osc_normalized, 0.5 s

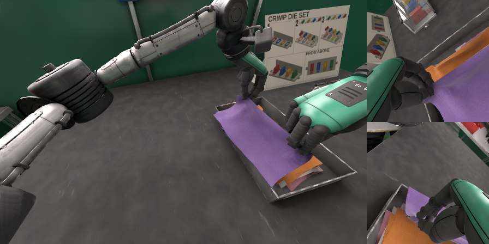R 407 -176 106, 0 1 -100, -42 91 1, 0, tips 16 35 124, 25 44 124, 7 44 124, -10 43 56, -22 42 51. L 577 -85 108, -3 7 -100, -42 90 8, 0, tips 17 -54 122, 24 -68 124, 6 -65 125, -11 -43 56, -22 -42 51. Base. Head 12 28. Camera 225 19 339, 67 18 -72, 20 -98 -7

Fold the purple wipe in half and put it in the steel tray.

[0.089, -0.198, -0.169, -0.015, -0.007, 0.000, 1.00, 0.000, 0.000, 0.000, 0.000, 0.000, 0.000, 0.000, 0.000, 0.000, 0.000, 0.000, 0.000, 0.000, 0.000, 0.000, 0.097, -0.204, -0.162, 0.055, 0.023, 0.002, 0.99, 0.000, 0.000, 0.000, 0.000, 0.000, 0.000, 0.000, 0.000, 0.000, 0.000, 0.000, 0.000, 0.000, 0.000, 0.000, 0.000, 0.000, 0.000, 0.000, 0.000]
